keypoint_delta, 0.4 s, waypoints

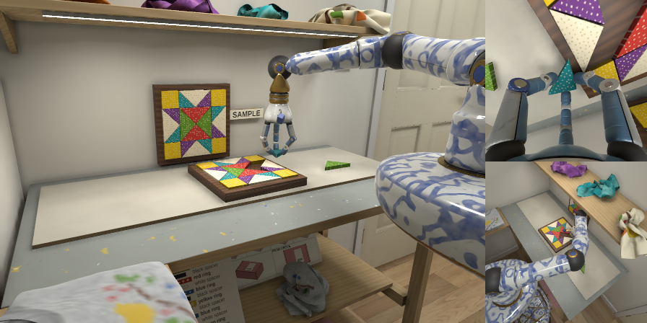R 113 267 1014, 0 100 1, -85 0 52, 29, tips 0 -24 146, 19 11 146, -19 11 146. Base. Camera 339, 0 29 96, 100 -2 0

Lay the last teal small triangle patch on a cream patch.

R441504462488499516507499484t500502499i496498499m504498499 B500500500
